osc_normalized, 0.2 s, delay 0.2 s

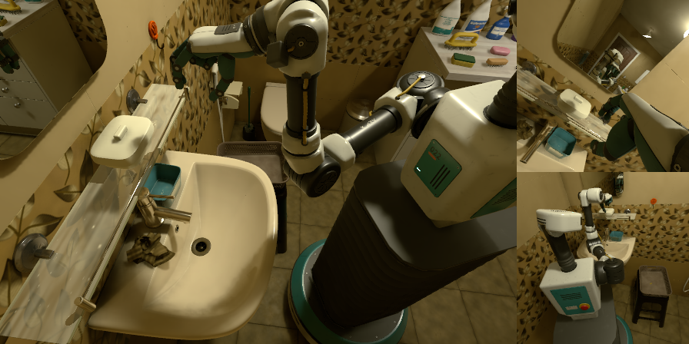R 552 -197 1270, 37 -16 -92, 85 -35 40, 47, tips 15 16 124, 24 78 125, 6 78 126, -10 40 66, -21 39 59. Base. Camera 569 258 1566, -19 -61 -77, -96 26 3

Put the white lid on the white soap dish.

done
